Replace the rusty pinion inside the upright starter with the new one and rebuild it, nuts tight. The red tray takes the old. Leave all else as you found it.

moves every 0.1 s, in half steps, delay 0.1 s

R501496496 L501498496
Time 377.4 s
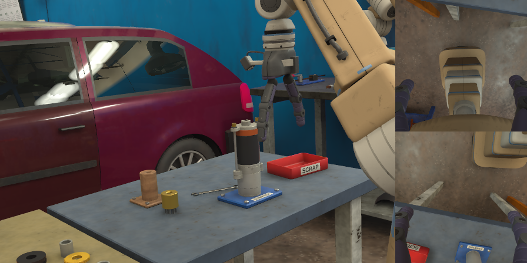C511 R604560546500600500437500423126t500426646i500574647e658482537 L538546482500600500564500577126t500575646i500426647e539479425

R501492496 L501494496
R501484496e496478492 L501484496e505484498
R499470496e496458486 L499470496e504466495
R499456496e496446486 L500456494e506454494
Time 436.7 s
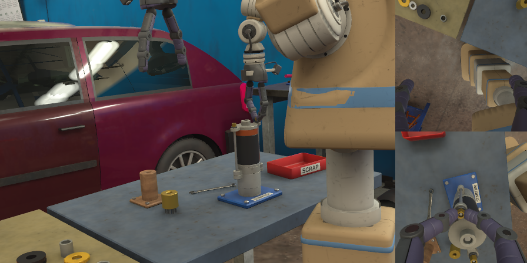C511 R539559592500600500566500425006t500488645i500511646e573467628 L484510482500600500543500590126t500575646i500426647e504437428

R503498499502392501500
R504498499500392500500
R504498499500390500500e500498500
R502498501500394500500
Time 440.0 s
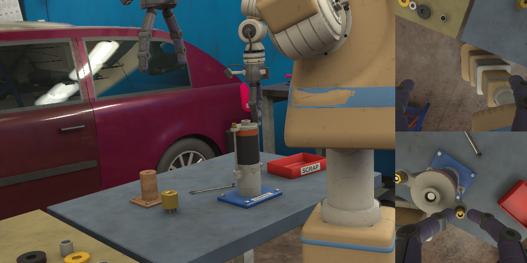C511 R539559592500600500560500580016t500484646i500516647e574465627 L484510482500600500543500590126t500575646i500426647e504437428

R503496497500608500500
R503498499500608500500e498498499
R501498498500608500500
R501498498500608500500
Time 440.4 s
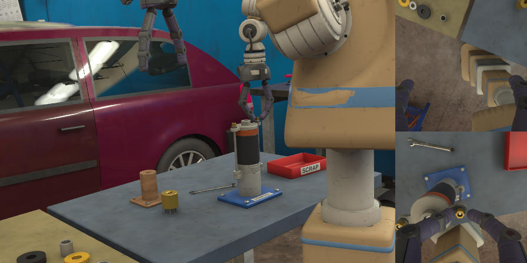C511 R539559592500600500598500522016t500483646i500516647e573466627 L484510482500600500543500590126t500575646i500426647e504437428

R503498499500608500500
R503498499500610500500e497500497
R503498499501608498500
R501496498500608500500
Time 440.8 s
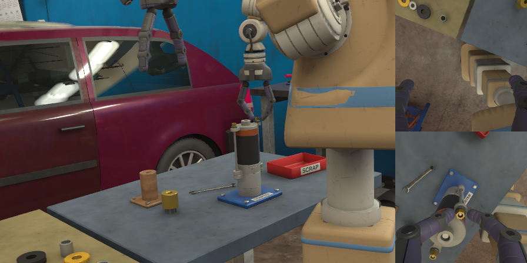C511 R539559592500600500578500437016t500483646i500516647e573466627 L484510482500600500543500590126t500575646i500426647e504437428

R501496498500608500500
R503498499500610500500e496502499
R501498498500608500500
R501498498500608500500
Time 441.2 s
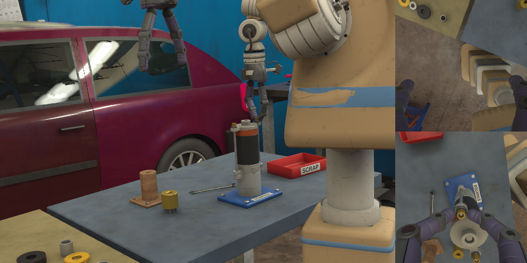C511 R539559592500600500519500402016t500483646i500516647e573467628 L484510482500600500543500590126t500575646i500426647e504437428

R503498497500610500500e498502499
R503498499500608500500
R501496498500608500500
R501498498500608500500
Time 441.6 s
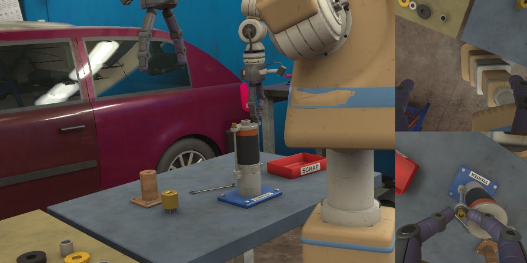C511 R539559592500600500442500419016t500483646i500516647e573467628 L484510482500600500543500590126t500575646i500426647e504437428

R503498499500608500500e498500499
R503500499500608500500
R503500499500608500500
R503498499500584500500
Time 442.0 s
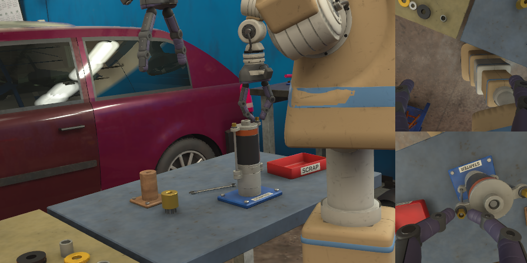C511 R539559592500600500401500485016t500483646i500516647e572468628 L484510482500600500543500590126t500575646i500426647e504437428

R503498499500542500500
hold
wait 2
Rt500505500i500495500
R501496498
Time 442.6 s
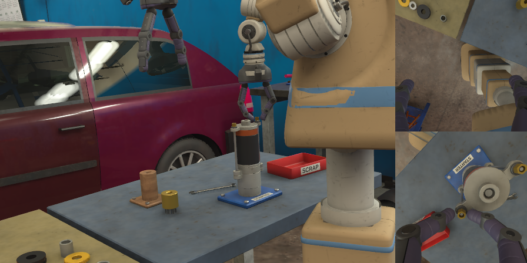C511 R539559592501600500400501504015t500484646i500516647e572469628 L484510482500600500543500590126t500575646i500426647e504437428

Rt500505500i500495500
hold
Rt500503499i500495498
Rt500506497i500490495
R503498499499476502500t500507497i500489495e501494496
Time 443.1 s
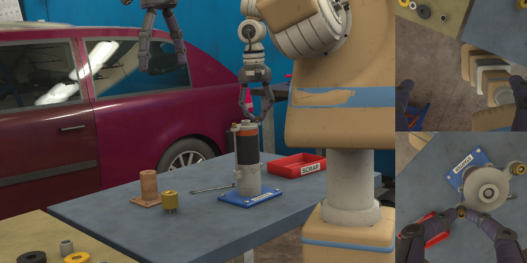C511 R539559592500600500400500502006t500488646i500511646e572468628 L484510482500600500543500590126t500575646i500426647e504437428

R503498499500434500500t500508497i500489496
R503496499500404500500
R501496498500394500500i500489496
R503498499500392500500
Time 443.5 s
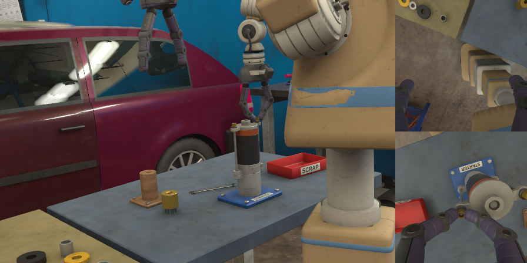C511 R539559592500600500422500437006t500488646i500511647e573468628 L484510482500600500543500590126t500575646i500426647e504437428

R503498499500390500500e499494496
R503498497500392500500
R503496497500390500500
R503498499500392500500
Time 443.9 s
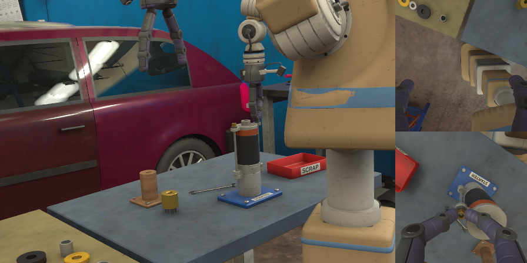C511 R539559592500600500492500400006t500488646i500511647e573467628 L484510482500600500543500590126t500575646i500426647e504437428

R503498499500392500500e497496497
R503496499500394500500
R503498499499390502500
R503498499499392502500
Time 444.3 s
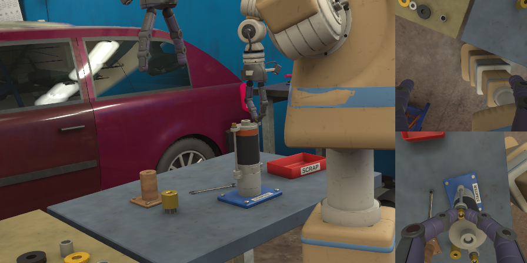C511 R539559592500600500558500419006t500488646i500511647e573467628 L484510482500600500543500590126t500575646i500426647e504437428

R503498499502392501500e496494494
R503498499502392501500
R503498499500392500500
R503498499500392500500
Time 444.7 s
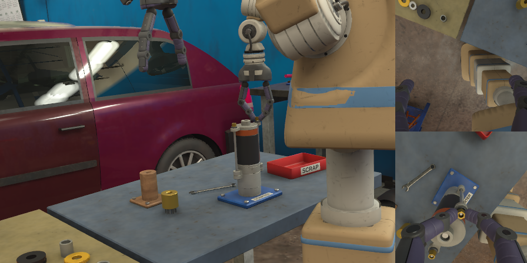C511 R539559592500600500599500485006t500488646i500511647e573466627 L484510482500600500543500590126t500575646i500426647e504437428

R504498499500390500500e499496497
R503498499500390500500
R503498499500390500500
R502498501499390502500
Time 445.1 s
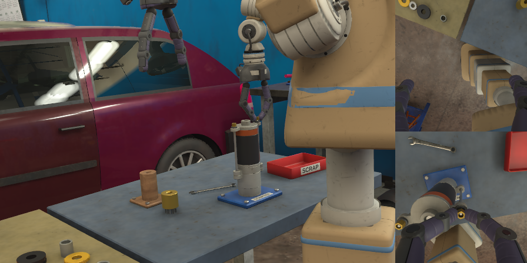C511 R539559592500600500573500569006t500488646i500511647e573466627 L484510482500600500543500590126t500575646i500426647e504437428

R502498501499392502500e501496496
R503498499500390500500
R503498499502390501500
R502498501500392500500
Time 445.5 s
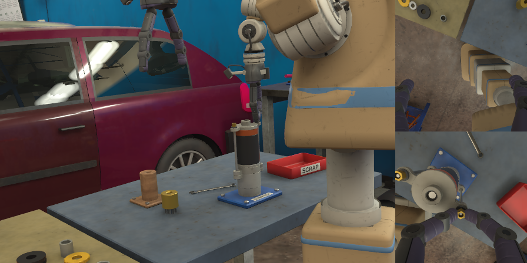C511 R539559592500600500500500600006t500488646i500511647e573465627 L484510482500600500543500590126t500575646i500426647e504437428

R502498501500392500500e499496497
R503498499500416500500
R503498499500460500500
R503498499500490500500
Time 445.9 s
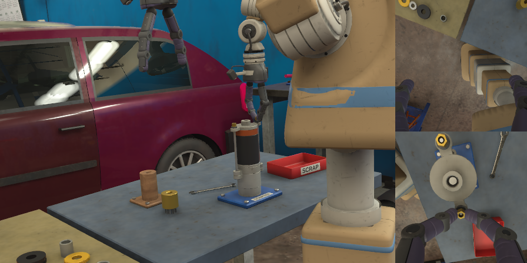C511 R539559592500600500454500589006t500488646i500511647e573465626 L484510482500600500543500590126t500575646i500426647e504437428

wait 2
Rt500504498i500495498
Rt500499500i500499500
Rt500498500i500502500
Rt500496500i500504500
Rt500496500
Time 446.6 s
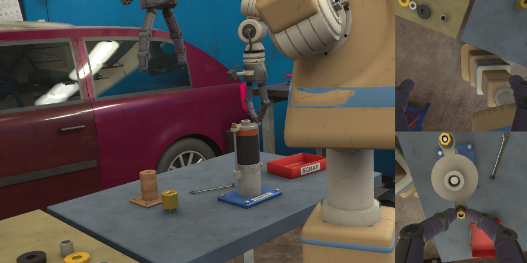C511 R539559592500600500454500589011t500486646i500513647e573464626 L484510482500600500543500590126t500575646i500426647e504437428

Rt500498500i500503500
hold
hold
R501498498500524500500
R501496498500566500500
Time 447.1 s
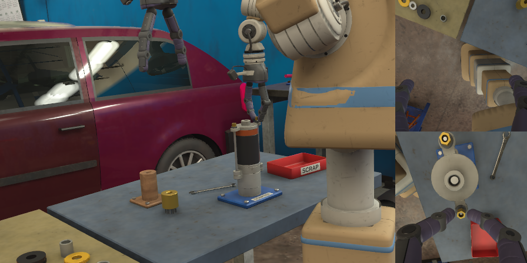C511 R539559592500600500460500592016t500484646i500516647e573465627 L484510482500600500543500590126t500575646i500426647e504437428

R503496499500596500500
R503496499500608500500e502500501
R503496499500606500500
R503496499500608500500
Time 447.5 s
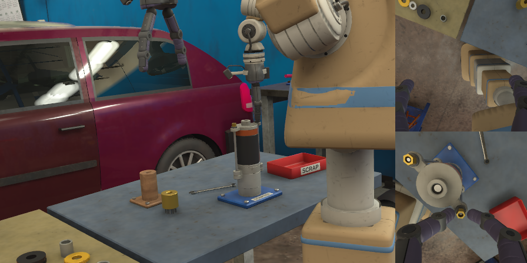C511 R539559592500600500523500597016t500484646i500516647e573465627 L484510482500600500543500590126t500575646i500426647e504437428

R503498499500610500500
R503498499502608501500e496498499
R503498499502608501500
R501496496500610500500
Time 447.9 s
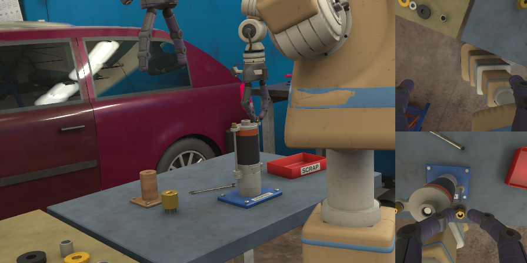C511 R539559593500600500586500551016t500484646i500516647e573465627 L484510482500600500543500590126t500575646i500426647e504437428

R501498496500610500500
R503498499500608500500e497500497
R503498499500608500500
R501496498500608500500
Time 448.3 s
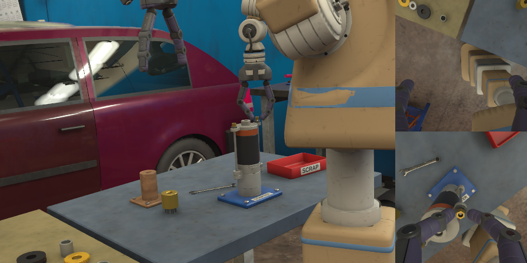C511 R539559592500600500596500473016t500484646i500516647e573466627 L484510482500600500543500590126t500575646i500426647e504437428

R501498498500610500500
R503498499500608500500e498500499
R503498499500610500500
R501498498500608500500
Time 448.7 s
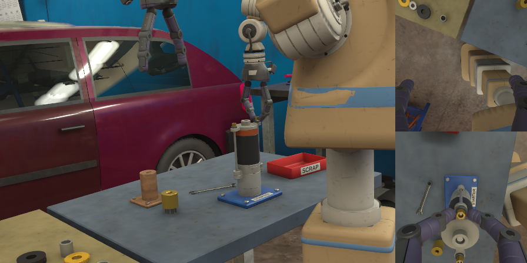C511 R539559592500600500546500411016t500484646i500516647e573466628 L484510482500600500543500590126t500575646i500426647e504437428

R501498498500608500500
R501496498500610500500e498500499
R503496499500610500500
R503498499500606500500
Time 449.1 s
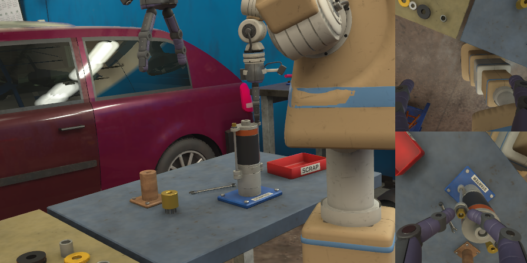C511 R539558592500600500469500405016t500484646i500516647e573467628 L484510482500600500543500590126t500575646i500426647e504437428

R503498499500608500500e498502499
R503498499500608500500
R501498498500610500500
R501500498500608500500e497504501
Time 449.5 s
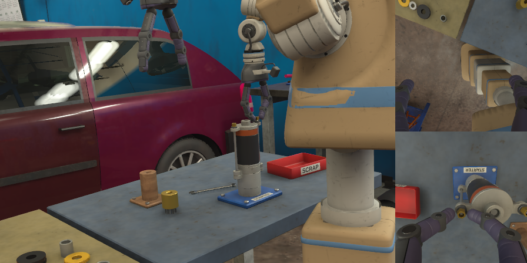C511 R539559592500600500410500457016t500484646i500516647e573468628 L484510482500600500543500590126t500575646i500426647e504437428

R503500499500584500500
R503498499500544500500
hold
hold
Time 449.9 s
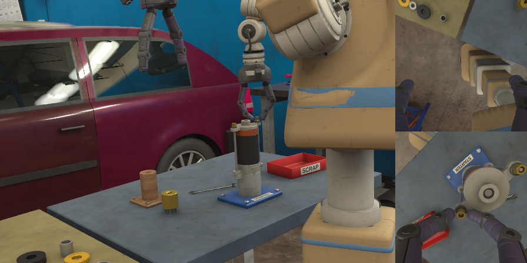C511 R539559592501600500400501505016t500484646i500516647e573468628 L484510482500600500543500590126t500575646i500426647e504437428

Rt500505500i500494500
hold
Rt500506500i500494500
Rt500501499i500498499
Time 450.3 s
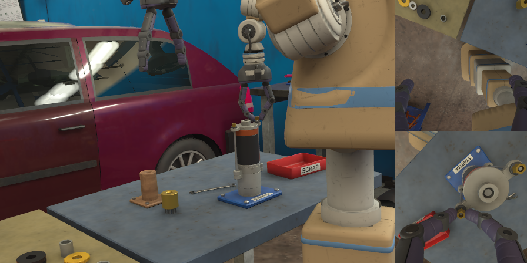C511 R539559592501600500400501504008t500487646i500512647e573468628 L484510482500600500543500590126t500575646i500426647e504437428

Rt500504498i500493497
Rt500507497i500488495
R503498499500492500500t500508497i500488495
R503498499500456500500
R503498499500416500500
R503498499500396500500e499494497
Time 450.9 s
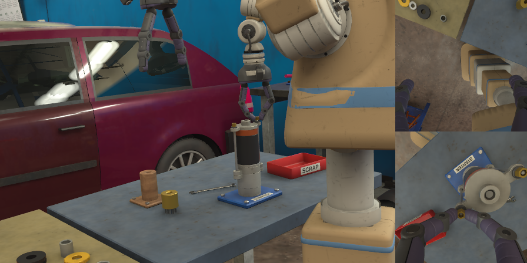C511 R539559592501600500402501482006t500488646i500511647e573468628 L484510482500600500543500590126t500575646i500426647e504437428

R503498497499390502500
R503498497500390500500
R503498499500390500500
R503498499500392500500e499494497
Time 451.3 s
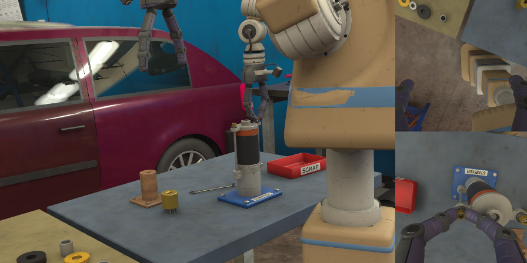C511 R539559592500600500445500417006t500488646i500511647e573468628 L484510482500600500543500590126t500575646i500426647e504437428

R503498499500392500500
R503496499502390501500
R503498499500390500500
R503498499500392500500e501496498
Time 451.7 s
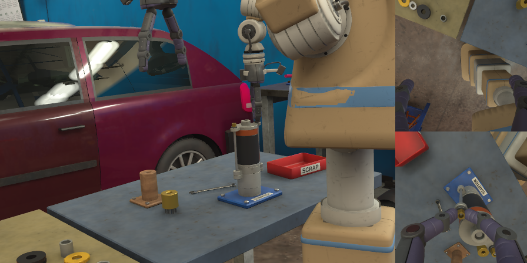C511 R539559592500600500532500405006t500488646i500511647e573467628 L484510482500600500543500590126t500575646i500426647e504437428

R503498499499394502500
R504498499500394500500
R504498499502392501500
R503498499502390501500e498496499
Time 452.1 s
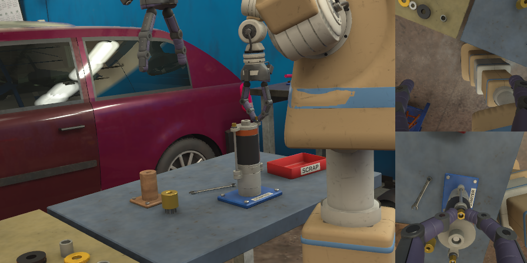C511 R539559592500600500585500448006t500488646i500511647e573467628 L484510482500600500543500590126t500575646i500426647e504437428

R503498499500392500500
R503498499500392500500
R503498499500392500500e499496497
R502498501500392500500
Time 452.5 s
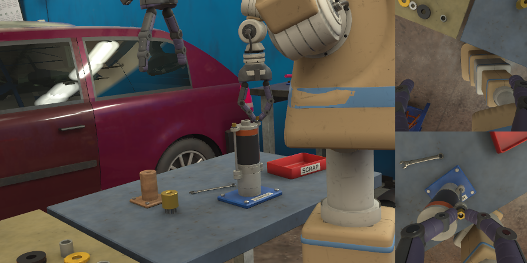C511 R539559592500600500597500525006t500488646i500511647e573466627 L484510482500600500543500590126t500575646i500426647e504437428

R502498501500390500500
R503498499500392500500e500498500
R503498499500390500500
R503498499500390500500
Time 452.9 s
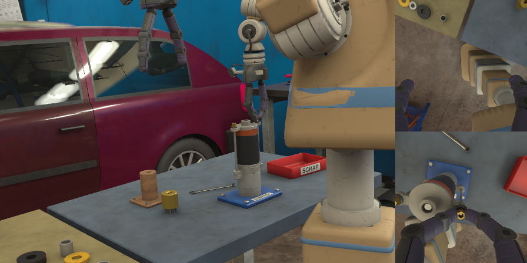C511 R539559592500600500549500587006t500488646i500511647e573465627 L484510482500600500543500590126t500575646i500426647e504437428

R502498501499392502500e501496498
R502498501499394502500
R503498499500400500500
R503498499500436500500
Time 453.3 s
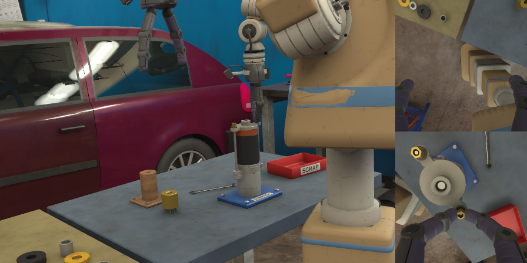C511 R539559592500600500471500596006t500488646i500511647e573465627 L484510482500600500543500590126t500575646i500426647e504437428

R503498499500476500500
hold
hold
hold
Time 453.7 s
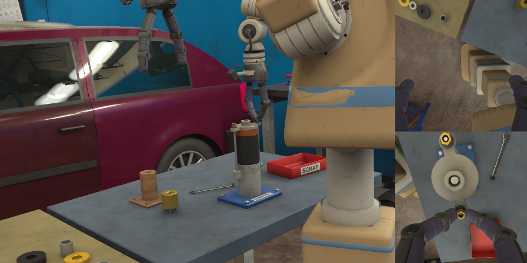C511 R539559592500600500453500588006t500488646i500511647e573465627 L484510482500600500543500590126t500575646i500426647e504437428

R503496499
hold
R503496499
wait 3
Rt500504498i500495498
R503500499500508500500t500499500i500499500
R503498499500546500500t500498500i500502500
R503496499500584500500t500496500i500504500e499500497
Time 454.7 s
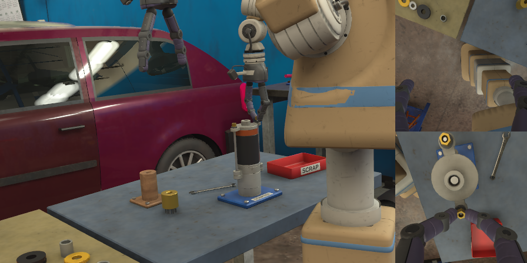C511 R539559592500600500459500591008t500487646i500512647e573465627 L484510482500600500543500590126t500575646i500426647e504437428

R503498499500604500500
R501496498500608500500
R501496498500608500500i500502500
R503498499500610500500e500498500
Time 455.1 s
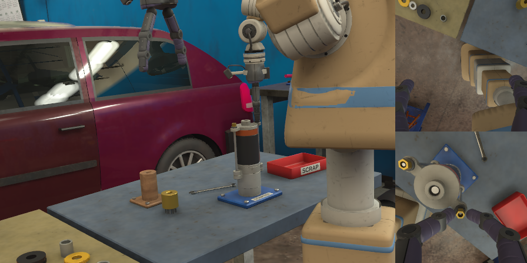C511 R539558592500600500533500595015t500484646i500515647e573466627 L484510482500600500543500590126t500575646i500426647e504437428

R503498499500610500500
R503496499500608500500
R503498497500608500500
R501498496500610500500e495500496
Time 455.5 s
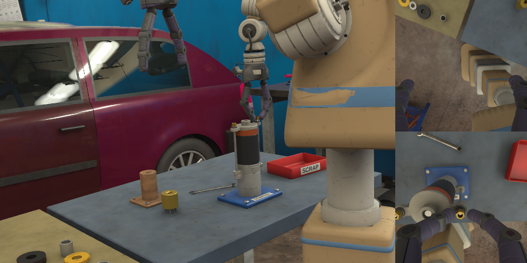C511 R539559592500600500595500532016t500484646i500516647e574466628 L484510482500600500543500590126t500575646i500426647e504437428

R501498498500608500500
R501496498500610500500
R503498499500606500500
R503498499501608498500e494500498
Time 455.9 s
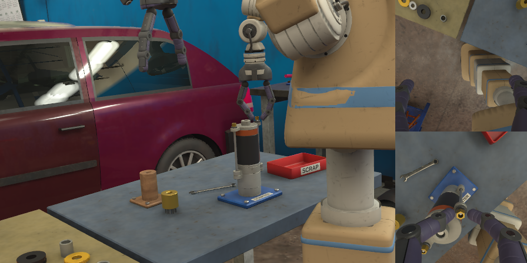C511 R539558592500600500593500463016t500484646i500516647e573467628 L484510482500600500543500590126t500575646i500426647e504437428

R503498499501610498500
R501498498500608500500
R501498498500608500500e498502499
R501496498500608500500
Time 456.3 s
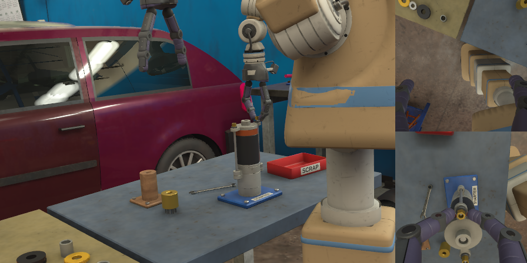C511 R539559592500600500537500407016t500484646i500516647e573467628 L484510482500600500543500590126t500575646i500426647e504437428

R503496499500606500500
R503498497500610500500
R501498498500608500500e496500499
R500498500500608500500
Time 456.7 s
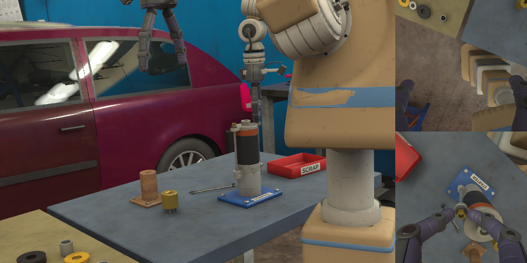C511 R539559592500600500458500409016t500484646i500516647e573467628 L484510482500600500543500590126t500575646i500426647e504437428

R503498499500606500500
R503498499500608500500
R503500499500608500500e500500500
R503500499500604500500
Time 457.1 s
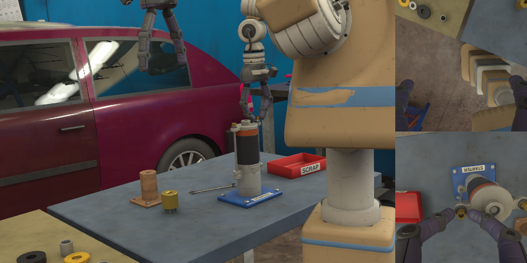C511 R539559592500600500406500466016t500484646i500516647e573468628 L484510482500600500543500590126t500575646i500426647e504437428

R503498499500564500500
R503498499500524500500
hold
hold
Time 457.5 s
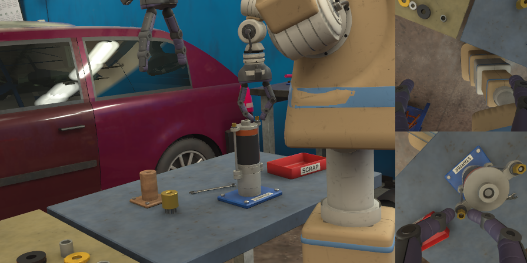C511 R539559592500600500400500505016t500484646i500516647e573468628 L484510482500600500543500590126t500575646i500426647e504437428

R501496498t500505500i500494500
hold
Rt500505500i500494500
Rt500501500i500494500
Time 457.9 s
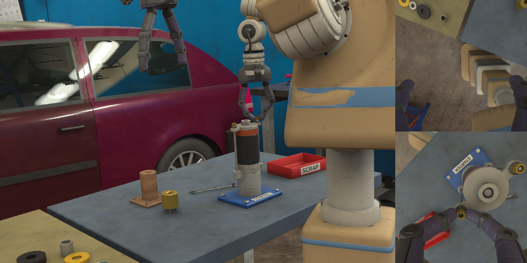C511 R539559592500600500400500504008t500487647i500511648e573468628 L484510482500600500543500590126t500575646i500426647e504437428

Rt500503498i500495497
Rt500507497i500490495
R503498499500492500500t500508496i500489494
R503496499500454500500t500508497
R503496499500416500500i500490496
R503496497500396500500e499494497
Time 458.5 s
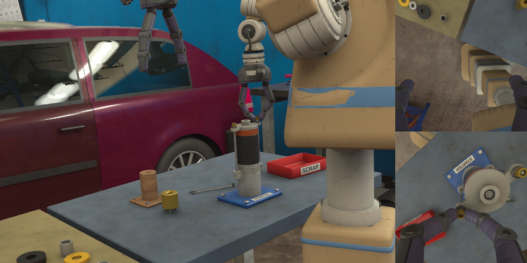C511 R539559592501600500402500482006t500488646i500511647e573468628 L484510482500600500543500590126t500575646i500426647e504437428

R503496497500390500500
R503496499500392500500
R503496499500394500500
R503496497499392502500e499496496
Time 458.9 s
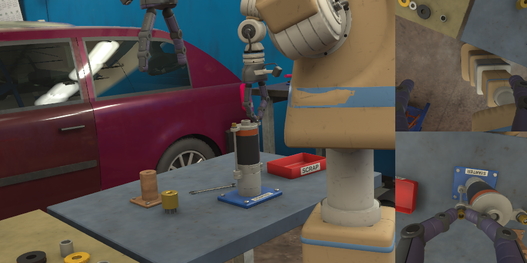C511 R539559592501600500454500411006t500488646i500511647e573468628 L484510482500600500543500590126t500575646i500426647e504437428

R503498497499392502500
R503496499502392501500
R503496499502390501500e497496497
R503498499500390500500
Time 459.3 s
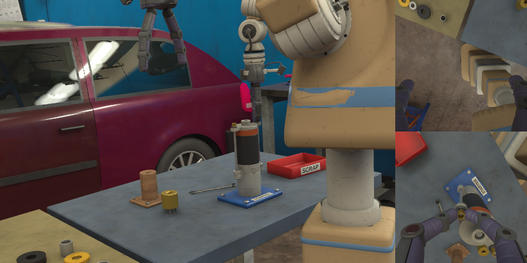C511 R539559592500600500521500402006t500488646i500511647e573467628 L484510482500600500543500590126t500575646i500426647e504437428

R503498499500390500500
R503496499500390500500e501496498
R503496499500390500500
R503498499500392500500
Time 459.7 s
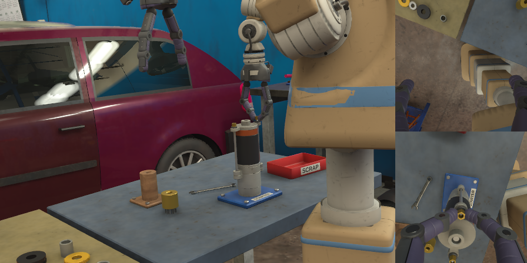C511 R539559592500600500586500449006t500488646i500511647e573466627 L484510482500600500543500590126t500575646i500426647e504437428

R503498499502394501500
R503496499502392501500e499494497
R503496499500392500500
R503498499500392500500
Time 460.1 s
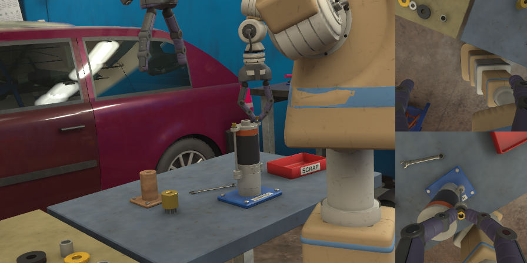C511 R539559592500600500597500525006t500488646i500511647e573466627 L484510482500600500543500590126t500575646i500426647e504437428

R502498501500390500500e502496501
R502498501500392500500
R503496499500390500500
R503498499500390500500e500498500
